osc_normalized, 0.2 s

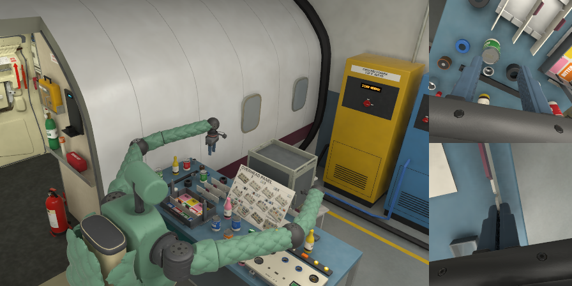R 1055 -274 51, 0 21 -98, 100 0 0, 2. L 918 418 271, -1 0 -100, -95 -32 0, 46. Base. Camera -604 -1103 1447, 63 62 -46, 71 -70 3

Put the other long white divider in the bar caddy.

[-0.009, 0.006, 0.220, 0.000, 0.000, 0.000, 1.00, 0.000, 0.000, 0.000, 0.000, 0.000, 0.000, 0.17, 0.000, 0.000, 0.000]
